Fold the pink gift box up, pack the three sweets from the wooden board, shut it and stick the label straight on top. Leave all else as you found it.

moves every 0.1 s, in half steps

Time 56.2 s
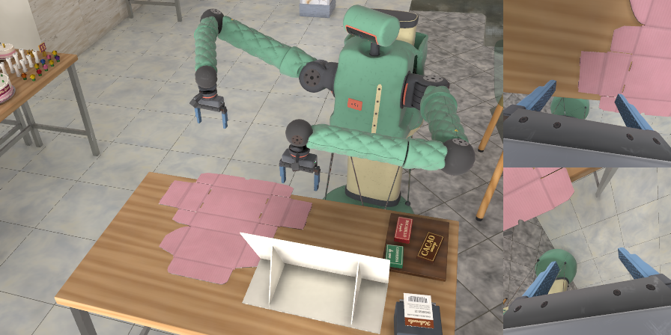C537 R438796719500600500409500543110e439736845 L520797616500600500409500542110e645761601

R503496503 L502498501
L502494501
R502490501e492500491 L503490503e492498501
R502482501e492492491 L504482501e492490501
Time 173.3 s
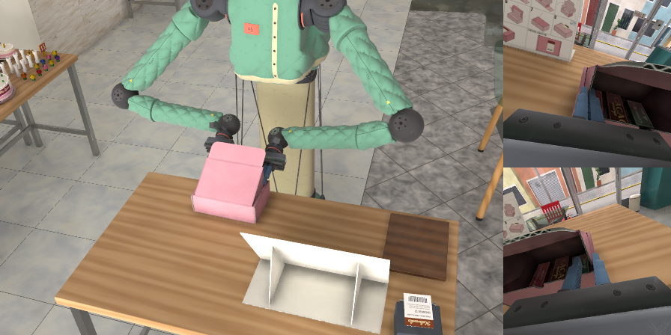C537 R438810664467529410407506536021e343782766 L487811639468526409405496532002e613756642

Re521530544
Re523532545
Re525532544
Re528532546
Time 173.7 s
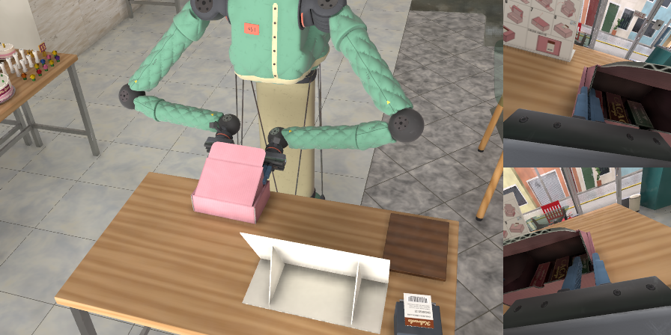C537 R438810664467529410407506536021e348789776 L487811639468526409405496532002e613756642

Re529530545
Re531530544
Re533530544
Re538532544
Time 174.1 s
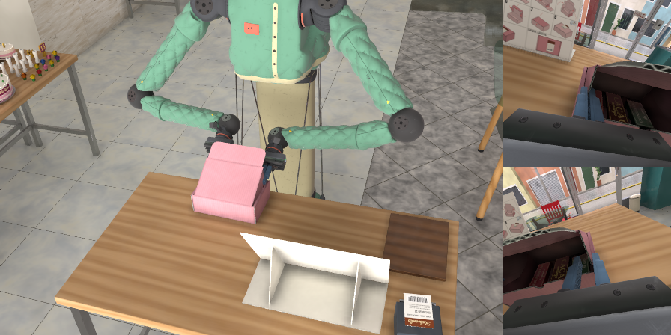C537 R438810664467529410407506536021e354795786 L487811639468526409405496532002e613755642

Re537530543
Re539530542
Re543530541
Re545530542
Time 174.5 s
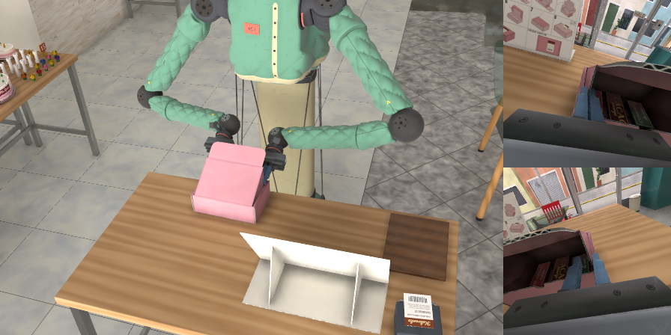C537 R438810664467529410407506536021e362802797 L487811639468526409405496532002e613756642

Re547528541
Re552528542
Re554526541
Re555526539
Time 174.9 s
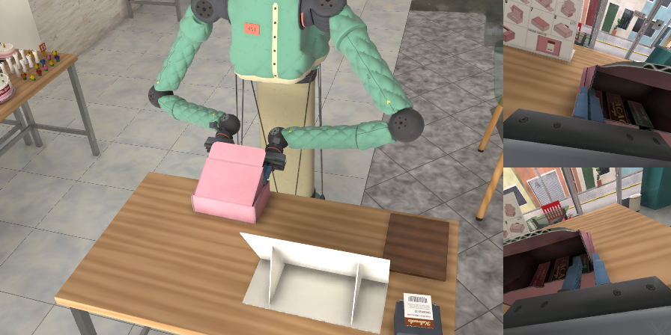C537 R438810664467529410407506536021e373807806 L487811639468526409405496532002e613755642

Re559526538
Re561526537
Re562524536
Re566522535
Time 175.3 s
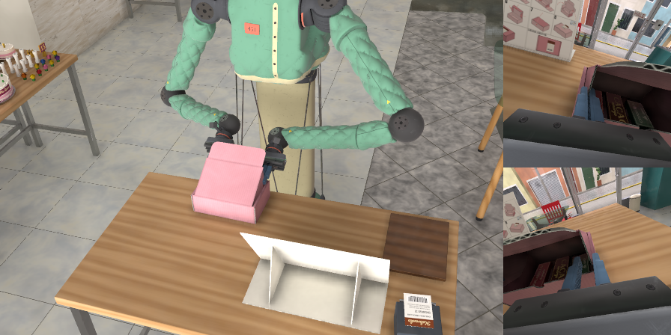C537 R438810664467529410407506536021e385812816 L487811639468526409405496532002e613755641

Re568520533
Re571520531
R499498504501500497503e566516529
R496494512513494481500e513500513
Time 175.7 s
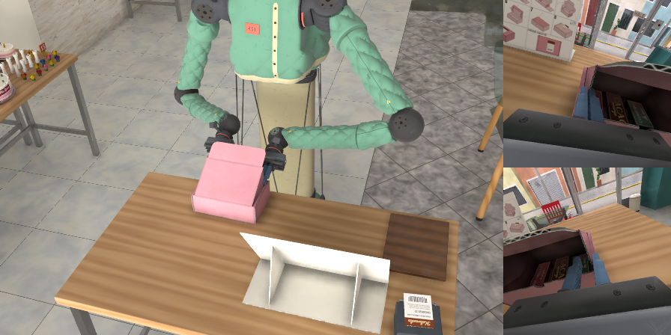C537 R438810664467529410407506536021e400816824 L487811639468526409405496532002e613755641

R492490521527488462500e446482490
R489488525534482451500e405470472
R488488521536482448500e395464463
R489488518538482448500
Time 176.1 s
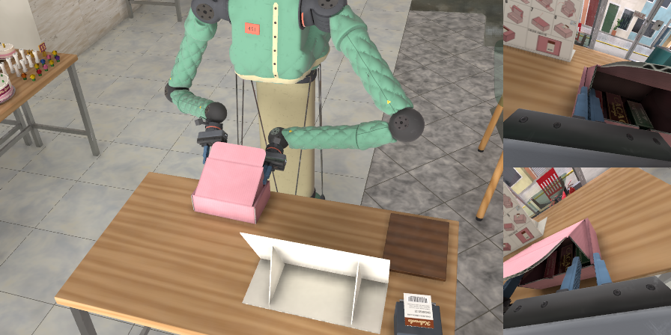C537 R436808668491556417409529530024e384811821 L487811639468526409405496532002e613755642

R489486518538482448500
R489484518538480448500
R489484518538480450500
R489482518538482448500
